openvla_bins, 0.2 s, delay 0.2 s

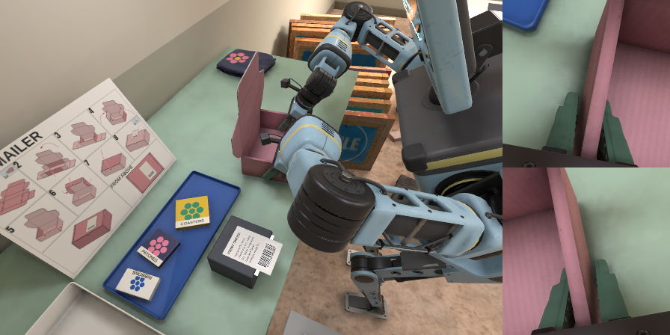R 112 -150 950, -46 49 74, 26 -72 64, 19. L 51 17 805, -45 50 74, 26 -72 64, 18. Base. Camera 641, -2 -66 -75

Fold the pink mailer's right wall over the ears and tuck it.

130 105 102 123 139 118 66 131 105 101 124 140 117 66 128 128 128
